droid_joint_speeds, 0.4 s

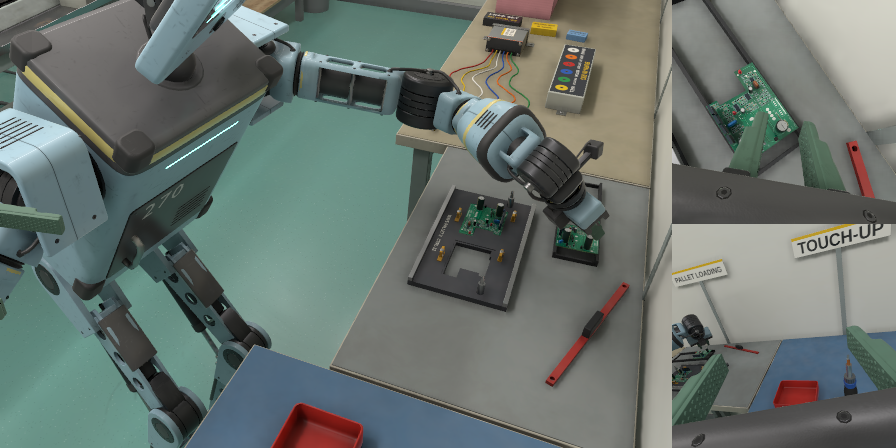R joints 34 54 72 137 -76 81 7, 331 -412 1207, 90 44 -7, 44 -90 -1, 110. L joints 113 26 -77 59 -141 94 87, 728 351 919, 34 55 -77, 85 -53 0, 30. Torso joints 360. Camera 835 -645 1624, -42 66 -62, 84 54 1

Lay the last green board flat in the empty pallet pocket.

[0.00, 0.00, 0.00, 0.00, 0.00, 0.00, 0.00, 0.00, -0.08, -0.02, -0.03, -0.10, -0.05, -0.14, 0.02, 0.73, 0.000]
